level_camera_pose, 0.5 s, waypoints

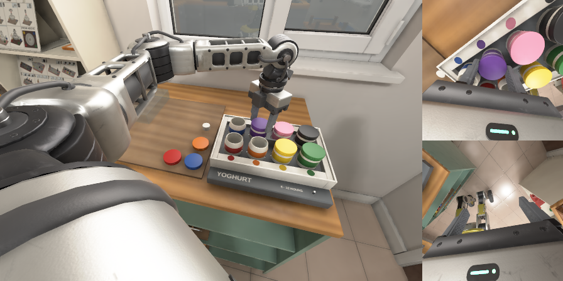R 395 160 -100, 0 100 0, 70 0 -72, 110. L 159 337 413, 0 100 0, 51 0 -86, 57. Base. Head 46 45. Camera 445, 0 71 70, 100 0 0
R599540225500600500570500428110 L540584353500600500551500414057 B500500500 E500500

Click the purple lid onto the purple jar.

L540585353500600500551500414067
